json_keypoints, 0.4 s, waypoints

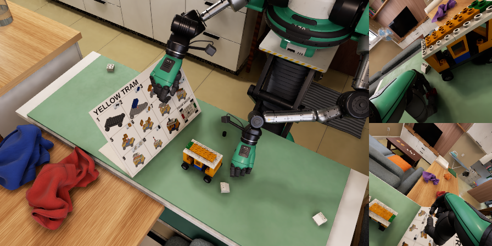R 581 -240 319, -1 0 -100, 100 -2 -1, 0, tips 18 36 106, 19 58 108, 7 43 74, -10 40 66, -22 39 59. L 525 6 9, 0 -1 -100, -99 -17 0, 4, tips 17 -32 107, 18 -59 109, 6 -43 74, -10 -40 66, -21 -39 60. Base. Camera 1111 146 1017, -53 -33 -78, -53 85 0
{"right": {"points": [582.5, -239.9, 439.5, 571.3, -240.3, 319.6, 591.3, -240.7, 319.4], "thumb": [17.5, 36.3, 106.1], "index": [19.0, 58.0, 107.8], "middle": [6.6, 43.2, 73.9], "ring": [-9.8, 40.4, 65.9], "little": [-21.6, 38.8, 59.4]}, "left": {"points": [524.6, 7.1, 129.2, 512.9, 4.2, 9.2, 536.9, 8.4, 9.2], "thumb": [17.1, -32.2, 106.8], "index": [18.0, -59.5, 108.5], "middle": [6.2, -43.4, 74.3], "ring": [-10.2, -39.9, 66.2], "little": [-21.0, -39.1, 59.6]}, "base": [0.0, 0.0, 0.000]}

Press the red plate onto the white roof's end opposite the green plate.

{"right": {"points": [581.2, -238.8, 439.5, 570.9, -240.2, 319.5, 591.0, -240.6, 319.4], "thumb": [17.4, 35.9, 105.8], "index": [18.9, 57.9, 107.8], "middle": [6.6, 43.9, 73.1], "ring": [-9.9, 40.5, 66.0], "little": [-21.4, 38.8, 59.5]}, "left": {"points": [524.3, 6.7, 147.9, 514.8, 4.3, 27.9, 534.5, 7.7, 28.0], "thumb": [18.2, -40.9, 102.0], "index": [20.3, -50.2, 103.3], "middle": [6.3, -43.5, 69.7], "ring": [-10.1, -40.3, 61.6], "little": [-20.0, -39.1, 56.3]}, "base": [0.5, -0.1, 0.000]}
